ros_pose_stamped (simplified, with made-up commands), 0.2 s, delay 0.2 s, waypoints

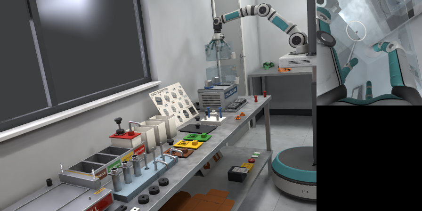R 733 -19 455, 10 0 -99, 99 -1 10, 158, tips 0 -114 132, 33 -15 146, 60 83 140, -61 82 139, -35 -16 147. Base. Camera -349 2538 616, 57 -80 -21, -82 -55 -14
pose: {position: {x: 0.7334, y: -0.0192, z: 0.4548}, orientation: {x: 0.708, y: 0.704, z: 0.038, w: 0.035}}
gripper: {position: 0.1581}
thumb: {thumb_x: 0.0000, thumb_y: -0.1144, thumb_z: 0.1317}
index: {index_x: 0.0326, index_y: -0.0147, index_z: 0.1455}
middle: {middle_x: 0.0602, middle_y: 0.0828, middle_z: 0.1395}
ring: {ring_x: -0.0613, ring_y: 0.0825, ring_z: 0.1393}
little: {little_x: -0.0352, little_y: -0.0157, little_z: 0.1469}
base: {forward: 0.0000, left: 0.0000, turn_left: 0.000}

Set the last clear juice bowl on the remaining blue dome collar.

pose: {position: {x: 0.7331, y: -0.0163, z: 0.4562}, orientation: {x: 0.711, y: 0.701, z: 0.037, w: 0.038}}
thumb: {thumb_x: 0.0000, thumb_y: -0.1225, thumb_z: 0.1240}
index: {index_x: 0.0468, index_y: -0.0139, index_z: 0.1462}
middle: {middle_x: 0.0713, middle_y: 0.0938, middle_z: 0.1289}
ring: {ring_x: -0.0727, ring_y: 0.0930, ring_z: 0.1283}
little: {little_x: -0.0497, little_y: -0.0159, little_z: 0.1470}
base: {forward: -0.0011, left: 0.0796, turn_left: 0.002}
